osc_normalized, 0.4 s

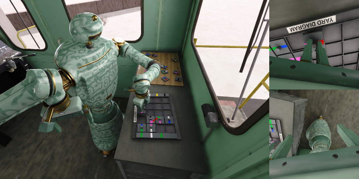R 363 -341 250, 0 1 -100, -64 -77 -1, 110. L 460 -20 58, -1 0 -100, -7 100 0, 11. Base. Camera 707 -410 662, -43 58 -69, 83 56 -5

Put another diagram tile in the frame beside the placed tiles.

[0.000, 0.000, 0.000, 0.000, 0.000, 0.000, -1.00, 0.002, -0.004, -0.010, 0.000, 0.000, 0.000, 1.00, 0.000, 0.000, 0.000]
